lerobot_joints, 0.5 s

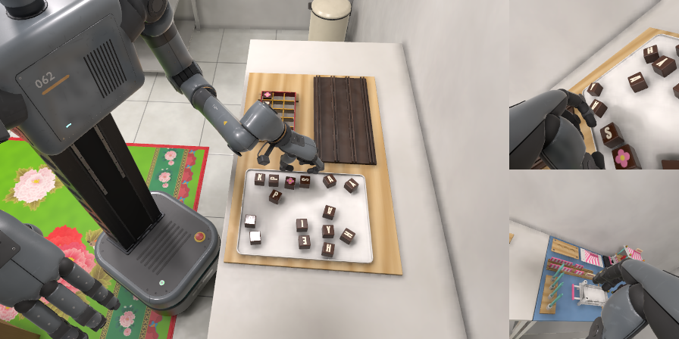R joints 28 76 17 119 -102 102 -148, 461 -258 456, 1 -1 -100, 100 0 1, 96, tips 17 -13 122, 29 106 123, 6 107 125, -18 107 121. L joints -5 17 -20 115 -18 -84 56, 500 280 61, -1 1 -100, -83 -56 0, 21, tips 18 -20 107, 26 -72 109, 6 -43 75, -13 -40 66. Torso joints 712. Camera 731 -229 890, -34 44 -83, 82 57 -3
{"right_j1.pos": 27.7, "right_j2.pos": 76.4, "right_j3.pos": 17.2, "right_j4.pos": 118.9, "right_j5.pos": -101.9, "right_j6.pos": 102.3, "right_j7.pos": -148.4, "right_grip.pos": 100, "right_thumb_x.pos": 16.8, "right_thumb_y.pos": -12.7, "right_thumb_z.pos": 121.9, "right_index_x.pos": 29.1, "right_index_y.pos": 106.0, "right_index_z.pos": 123.5, "right_middle_x.pos": 5.6, "right_middle_y.pos": 107.0, "right_middle_z.pos": 124.6, "right_ring_x.pos": -18.0, "right_ring_y.pos": 106.8, "right_ring_z.pos": 121.1, "left_j1.pos": -5.4, "left_j2.pos": 17.3, "left_j3.pos": -20.3, "left_j4.pos": 115.3, "left_j5.pos": -17.7, "left_j6.pos": -83.6, "left_j7.pos": 56.2, "left_grip.pos": 22, "left_thumb_x.pos": 17.6, "left_thumb_y.pos": -20.4, "left_thumb_z.pos": 107.1, "left_index_x.pos": 26.2, "left_index_y.pos": -71.8, "left_index_z.pos": 108.9, "left_middle_x.pos": 5.6, "left_middle_y.pos": -43.5, "left_middle_z.pos": 74.9, "left_ring_x.pos": -13.1, "left_ring_y.pos": -40.1, "left_ring_z.pos": 66.3, "t1.pos": 711.8}

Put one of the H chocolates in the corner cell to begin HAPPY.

{"right_j1.pos": 27.6, "right_j2.pos": 76.4, "right_j3.pos": 17.3, "right_j4.pos": 118.8, "right_j5.pos": -101.9, "right_j6.pos": 102.3, "right_j7.pos": -148.3, "right_grip.pos": 100, "right_thumb_x.pos": 16.8, "right_thumb_y.pos": -12.7, "right_thumb_z.pos": 121.9, "right_index_x.pos": 29.1, "right_index_y.pos": 105.9, "right_index_z.pos": 123.5, "right_middle_x.pos": 5.6, "right_middle_y.pos": 107.0, "right_middle_z.pos": 124.6, "right_ring_x.pos": -18.0, "right_ring_y.pos": 106.8, "right_ring_z.pos": 121.1, "left_j1.pos": 15.6, "left_j2.pos": 12.1, "left_j3.pos": -27.3, "left_j4.pos": 93.8, "left_j5.pos": -16.3, "left_j6.pos": -84.6, "left_j7.pos": 63.0, "left_grip.pos": 22, "left_thumb_x.pos": 17.7, "left_thumb_y.pos": -19.9, "left_thumb_z.pos": 107.6, "left_index_x.pos": 26.3, "left_index_y.pos": -71.5, "left_index_z.pos": 109.0, "left_middle_x.pos": 5.6, "left_middle_y.pos": -43.6, "left_middle_z.pos": 74.4, "left_ring_x.pos": -13.2, "left_ring_y.pos": -40.2, "left_ring_z.pos": 66.1, "t1.pos": 711.4}
